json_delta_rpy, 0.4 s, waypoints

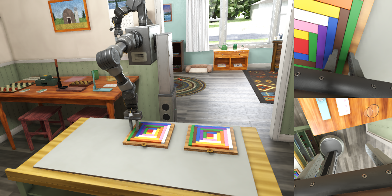R 413 -349 518, 0 0 -100, 0 -100 0, 110. L 10 507 51, 0 1 -100, 100 0 0, 28. Base. Camera -448 1636 711, 28 -89 -35, -96 -27 -8

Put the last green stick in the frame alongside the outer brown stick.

{"right": {"position": {"x": 0.3, "y": 0.1, "z": -0.1}}, "left": {"position": {"x": 26.0, "y": 0.0, "z": 40.6}, "grip": 0.58}, "base": {"forward": 0.2, "left": 0.0, "turn_left": 0.0}}
